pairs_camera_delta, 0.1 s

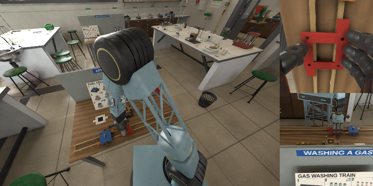R -149 327 831, -1 68 73, -34 -69 64, 64, tips 0 -44 175, 30 43 178, 0 43 178, -30 43 178. Camera 1644, 0 -69 -73

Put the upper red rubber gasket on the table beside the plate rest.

position x=+0 y=+1 z=+1 rotation rx=+0.3 ry=+0.2 rz=+0.2 grip=+12 thumb thumb_x=+0 thumb_y=-7 thumb_z=+0 index index_x=+0 index_y=+6 index_z=+0 middle middle_x=+0 middle_y=+6 middle_z=+0 ring ring_x=+0 ring_y=+6 ring_z=+0
